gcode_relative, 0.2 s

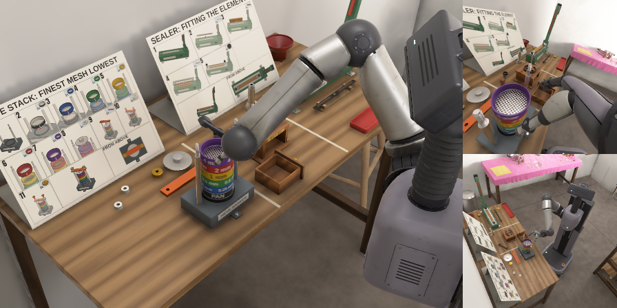R 475 -151 203, 51 -18 -84, -34 -94 -1, 81, tips 12 -10 103, 20 90 104, 5 89 105, -9 34 56. Base. Camera 89 766 1054, 30 -70 -65, -92 -40 1

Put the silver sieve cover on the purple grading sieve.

G91 G1 X0.1 Y0.2 Z5.0
